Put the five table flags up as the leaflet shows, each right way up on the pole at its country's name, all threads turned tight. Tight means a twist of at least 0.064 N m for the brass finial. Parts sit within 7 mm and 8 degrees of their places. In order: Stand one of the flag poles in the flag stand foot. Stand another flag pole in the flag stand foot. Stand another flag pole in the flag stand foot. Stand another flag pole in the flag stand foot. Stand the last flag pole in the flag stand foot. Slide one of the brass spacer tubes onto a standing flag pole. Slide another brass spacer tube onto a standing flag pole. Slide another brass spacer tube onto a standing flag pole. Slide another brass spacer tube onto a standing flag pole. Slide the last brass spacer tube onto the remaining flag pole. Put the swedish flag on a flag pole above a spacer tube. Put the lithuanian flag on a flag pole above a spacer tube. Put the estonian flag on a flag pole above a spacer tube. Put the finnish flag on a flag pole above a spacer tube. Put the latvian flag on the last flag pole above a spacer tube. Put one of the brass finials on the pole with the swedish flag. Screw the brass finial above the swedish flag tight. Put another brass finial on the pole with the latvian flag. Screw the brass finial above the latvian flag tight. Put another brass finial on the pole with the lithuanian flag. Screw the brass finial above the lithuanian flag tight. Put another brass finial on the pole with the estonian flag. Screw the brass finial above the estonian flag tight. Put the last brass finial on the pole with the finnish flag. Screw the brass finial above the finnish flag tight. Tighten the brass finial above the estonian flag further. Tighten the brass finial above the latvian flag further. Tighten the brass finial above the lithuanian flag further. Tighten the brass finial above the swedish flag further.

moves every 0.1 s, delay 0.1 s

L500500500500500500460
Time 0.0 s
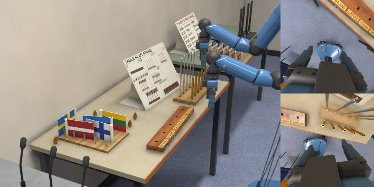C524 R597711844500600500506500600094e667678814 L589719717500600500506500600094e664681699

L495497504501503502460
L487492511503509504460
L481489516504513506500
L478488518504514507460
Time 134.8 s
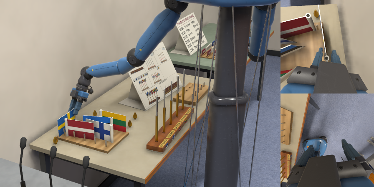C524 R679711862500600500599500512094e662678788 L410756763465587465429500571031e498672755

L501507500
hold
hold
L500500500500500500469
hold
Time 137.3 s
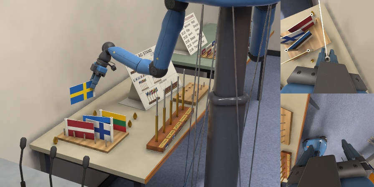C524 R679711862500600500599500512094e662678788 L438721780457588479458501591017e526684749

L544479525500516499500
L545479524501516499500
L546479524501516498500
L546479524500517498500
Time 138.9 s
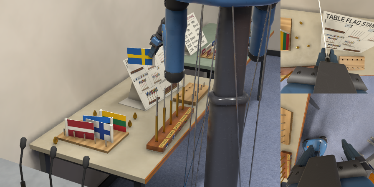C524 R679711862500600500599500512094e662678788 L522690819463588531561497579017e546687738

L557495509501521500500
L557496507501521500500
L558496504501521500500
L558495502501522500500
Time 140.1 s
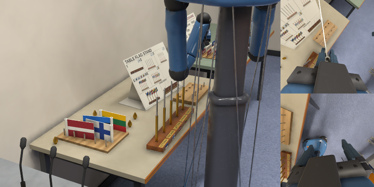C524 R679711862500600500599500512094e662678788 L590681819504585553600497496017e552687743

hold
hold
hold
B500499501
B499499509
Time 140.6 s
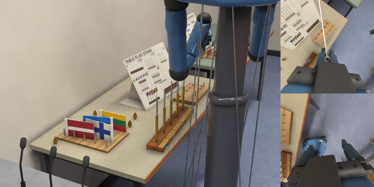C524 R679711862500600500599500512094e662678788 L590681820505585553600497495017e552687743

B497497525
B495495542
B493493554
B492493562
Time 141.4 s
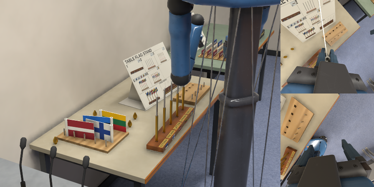C524 R645711873500600500593500538094e648678798 L570681809491585552598497521017e553687726

B497497525
hold
hold
L498506499499500500500 B500500500
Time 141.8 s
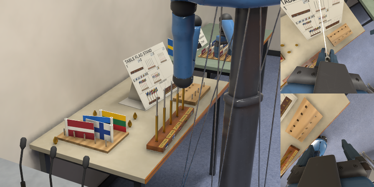C524 R633711875500600500589500545094e643678800 L565681805486585552595497530017e555687720

L497512498497500501500
L497513497497500501500
L498511496498501501500
L499506498
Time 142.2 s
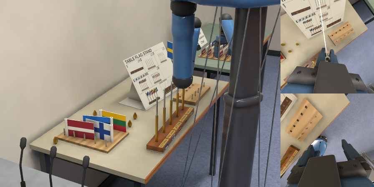C524 R633711875500600500589500545094e643678800 L564685805486586549595499530017e554687719

hold
L500500500
hold
hold
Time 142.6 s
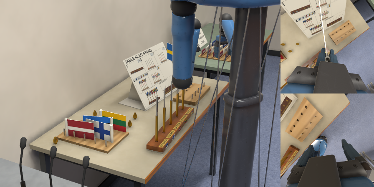C524 R633711875500600500589500545094e643678800 L563687804486586548596500529017e554687717

L500501498498499501500
L500503496497499502500
L500505497498500502500
L500508499499500501500
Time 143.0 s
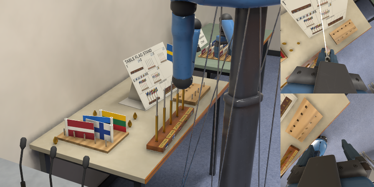C524 R633711875500600500589500545094e643678800 L563687803484587546595502530017e554687718

L500511500
L500513500
L500509500
hold
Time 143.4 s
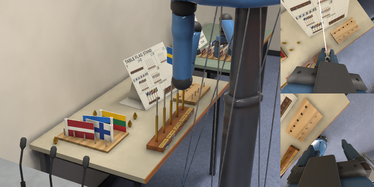C524 R633711875500600500589500545094e643678800 L564692803483588545595503530017e553687715

hold
hold
L500512500
L500525500
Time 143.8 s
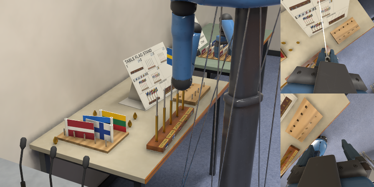C524 R633711875500600500589500545094e643678800 L564693803483588545595503530017e553687714

L500534499
L500538499
L500535499
L500528500
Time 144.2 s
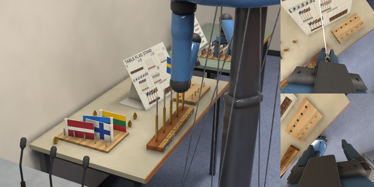C524 R633711875500600500589500545094e643678800 L563709803483588545595503530017e551687707

L501521500
L501514500
L500507499
hold
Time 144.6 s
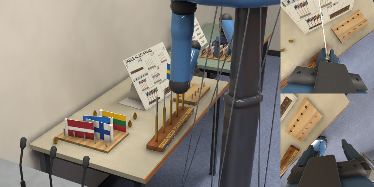C524 R633711875500600500589500545094e643678800 L564717803483588545595503530017e549687704

hold
L500500500
L500500500500500500514
hold
hold
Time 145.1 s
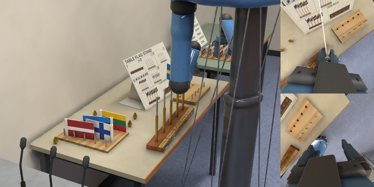C524 R633711875500600500589500545094e643678800 L564717803483588545595503530017e549687703

hold
hold
hold
L500498500
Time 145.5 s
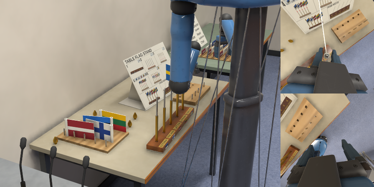C524 R633711875500600500589500545094e643678800 L564717803483588545595503530031e549687703

L500488501
L500476501
L500471500
L500469500
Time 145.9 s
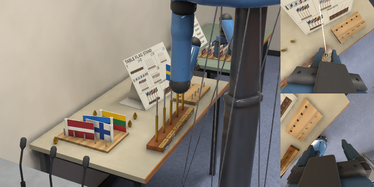C524 R633711875500600500589500545094e643678800 L564710803483588545595503530031e550687705

L499468500
L496470499499497500500
L483482497498486498500
L467495496497474496500
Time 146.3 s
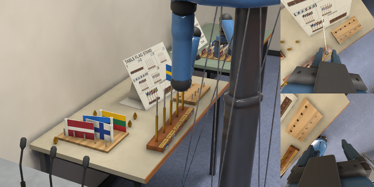C524 R633711875500600500589500545094e643678800 L562697803482588544594502534031e552687711

L455508493496465496500
L450516492497460496500
L448521491498458497500
L448522489499457499500
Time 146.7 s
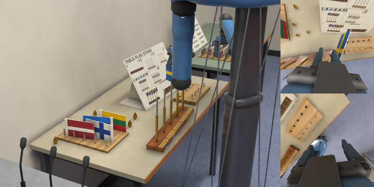C524 R633711875500600500589500545094e643678800 L542702800469591526563499578031e552687715

L449521489500458500500
L450520489501459500500
L450521488501459501500
L450521488501458502500
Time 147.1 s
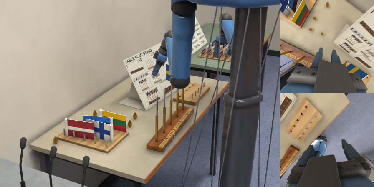C524 R633711875500600500589500545094e643678800 L520711795461592503504499600031e551687719

L451520487501459503500
L451520486501459504500
L453520483501459503500
L455520480501460503500
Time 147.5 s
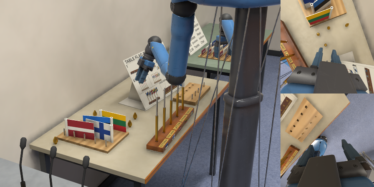C524 R633711875500600500589500545094e643678800 L498720789463590479444497583031e547686727

L457520477501460502500
L458520475502459500500
L460520474503458500500
L461519473504458500500
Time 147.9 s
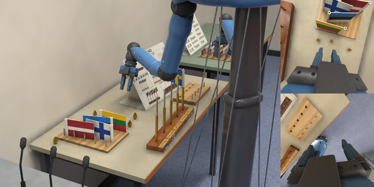C524 R633711875500600500589500545094e643678800 L479729778481591463406495534031e537683734

L462518472505459500500
L462518472506459500500
L462518473507459500500
L463517475507460501500
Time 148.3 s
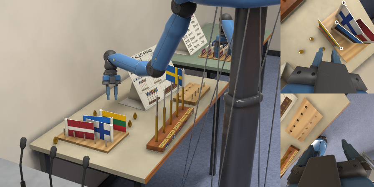C524 R633711875500600500589500545094e643678800 L462737766506594466405495471031e523679736

L470516480507466501500
L478513486507474501500
L488507492504486501500
hold
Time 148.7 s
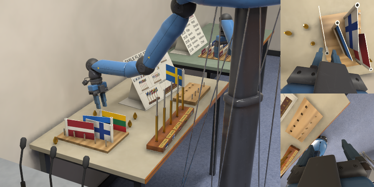C524 R633711875500600500589500545094e643678800 L450744758519596481428500430031e510674733

hold
hold
L500512501500500500500
L500523501500499500500
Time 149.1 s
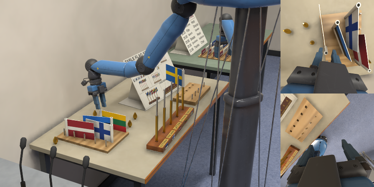C524 R633711875500600500589500545094e643678800 L450745758518597482429500430031e510674732

L500527501500498501500
L500526502
L500521501
L500514500
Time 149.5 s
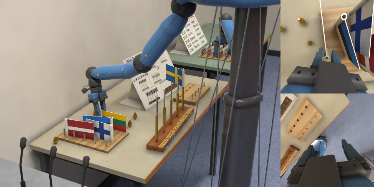C524 R633711875500600500589500545094e643678800 L450757758518597482430500428031e507672734

L500507499
hold
L500499500
L500499500500500500469
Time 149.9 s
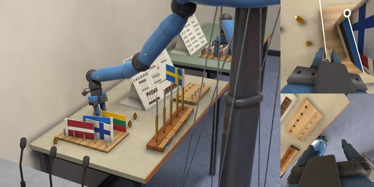C524 R633711875500600500589500545094e643678800 L450759758518597482430499428031e505671735

hold
L500500500
hold
hold
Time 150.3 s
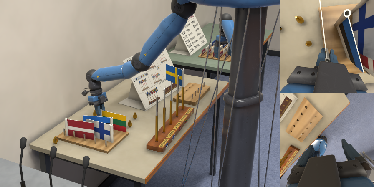C524 R633711875500600500589500545094e643678800 L450759758518597482430499428014e505671735

hold
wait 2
L500488500
L500477500
L501472499
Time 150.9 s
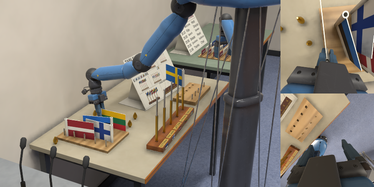C524 R633711875500600500589500545094e643678800 L450756758518597482430499428014e506671735

L501471499
L501470500
L503469503500503499500
L512471513500513499500
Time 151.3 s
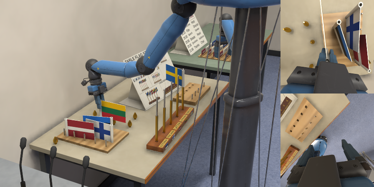C524 R633711875500600500589500545094e643678800 L450743759517597482430499429014e510674733

L521474524500524500500
L528479532500532500500
L532483536500536500500
L533486538501538500500
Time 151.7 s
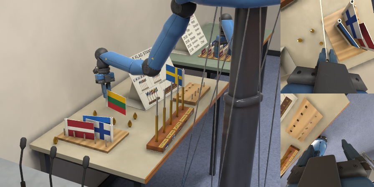C524 R633711875500600500589500545094e643678800 L460732770509597477408499461014e517677735

L533487537501538500500
L533487536501538501500
L533485537501538501500
L534485536501537501500
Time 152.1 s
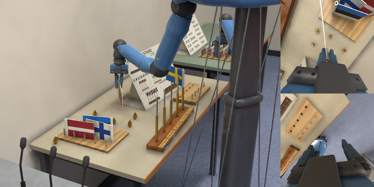C524 R633711875500600500589500545094e643678800 L475726786493597477402498519014e528680738

L534484537501536501500
L535484536501535501500
L536483535500534501500
L536482534500533501500
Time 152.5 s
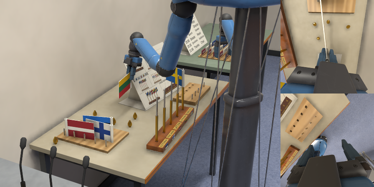C524 R633711875500600500589500545094e643678800 L490719803481597485427496568014e535681741

L536481534500533501500
L537481533500532502500
L538480532501531502500
L539479531500530501500
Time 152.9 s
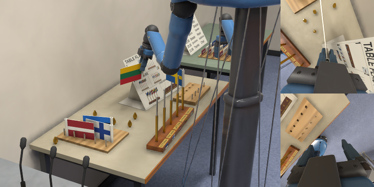C524 R633711875500600500589500545094e643678800 L506710818473596497468494595014e541680746

L539479531500530501500
L539478531500530501500
L540478529500531501500
L541478529499533501500
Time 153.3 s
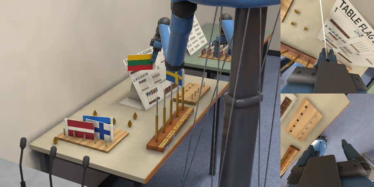C524 R633711875500600500589500545094e643678800 L524701832472596510515494599014e547677752

L542478528499535502500
L544479525499537501500
L547480521498539501500
L549481518498540500500
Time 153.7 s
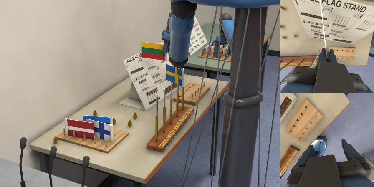C524 R633711875500600500589500545094e643678800 L543692843479595521564497577014e552673759

L549481516498539500500
L550482515499539500500
L549483514499539500500
L541485511499534500500
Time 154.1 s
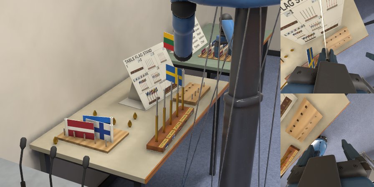C524 R633711875500600500589500545094e643678800 L565684851493596527597499526014e559669766

L531489508500525500500
L517494504500513499500
L505497501500504499500
L499499499
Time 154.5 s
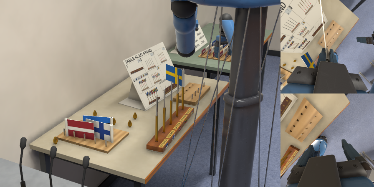C524 R633711875500600500589500545094e643678800 L576680854502596527600499495014e563664770

hold
hold
hold
B497501503
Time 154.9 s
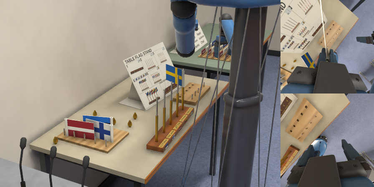C524 R633711875500600500589500545094e643678800 L576680854503596527600499495014e563665770

B488503511
B474506522
B461509534
B452512542
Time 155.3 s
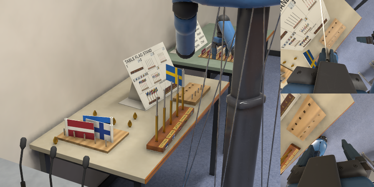C524 R628713871500600499587500550094e641678796 L571681847501596526600499500014e562664763

B445513548
B441513552
B440513553
B444512549
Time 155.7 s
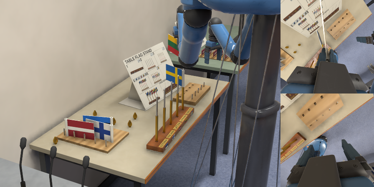C524 R611711845500600501578500562094e636678776 L559679812497596528599499515014e562665733

B450510544
B460508537
B471507527
B484505516
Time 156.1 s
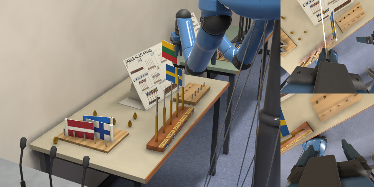C524 R601711823500600501570500572094e634678757 L554679784493596527596499527014e567665704

hold
L497503505499500500500
L498503505
hold
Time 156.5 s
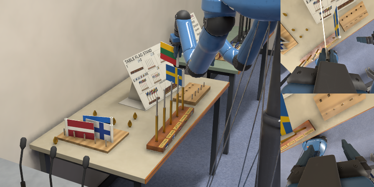C524 R599711822500600500569500573094e634678754 L552680782493596526596499529014e568665699

hold
hold
hold
hold
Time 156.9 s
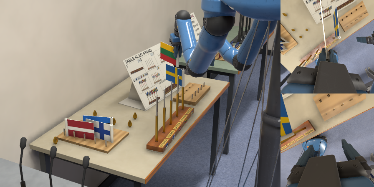C524 R600711821500600500569500573094e634678754 L553679782493596526596499529014e568664699

hold
hold
L500508499
L501516496499500500500
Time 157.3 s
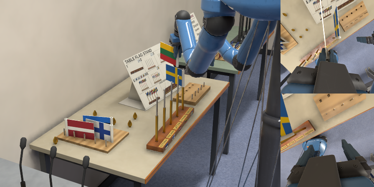C524 R599711822500600500569500573094e634678754 L553680782493596526596499529014e568665699

L501518495
L501515496499500500500
L500509498
hold
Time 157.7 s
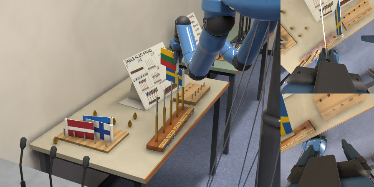C524 R599711821500600500569500573094e634678754 L553687780493597525596500529014e569667696

hold
hold
hold
hold
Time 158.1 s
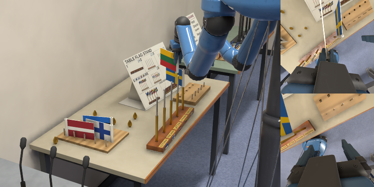C524 R599711822500600500569500573094e634678754 L553688781493597525596500529014e569667696

hold
L500499499
hold
L501500499
hold
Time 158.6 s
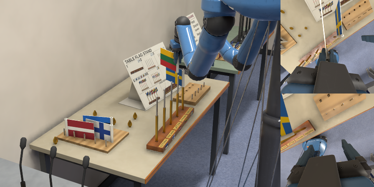C524 R599711822500600500569500573094e634678754 L553687780493597525596499529014e569667696

hold
L501500498
L502501496
L502502495
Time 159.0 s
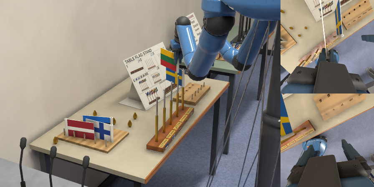C524 R599711822500600500569500573094e634678754 L553688780493597525596499529014e569668695

L502502495
L502503497
L501506499
L500511500
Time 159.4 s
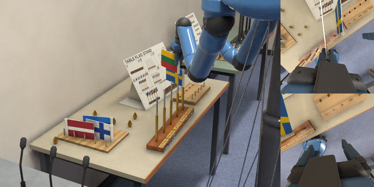C524 R599711822500600500569500573094e634678754 L554689778493597525596499529014e569669694

L500513500
L500509500
hold
hold
